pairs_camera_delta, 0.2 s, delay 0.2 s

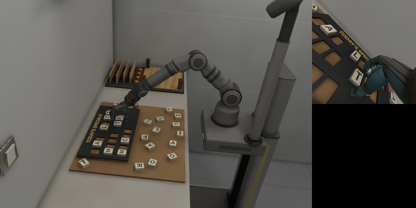R -196 82 1524, -6 85 52, -99 -12 8, 64, tips 12 2 105, 18 78 105, 3 78 105. Base. Camera 939, 6 -85 -52

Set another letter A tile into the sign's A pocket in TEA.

position x=+99 y=+20 z=-42 rotation rx=-2.2 ry=+27.5 rz=+16.6 grip=+1 thumb thumb_x=+0 thumb_y=+0 thumb_z=+0 index index_x=+0 index_y=+0 index_z=+0 middle middle_x=+0 middle_y=+0 middle_z=+0 | base forward=+0 left=+0 turn_left=+0.0
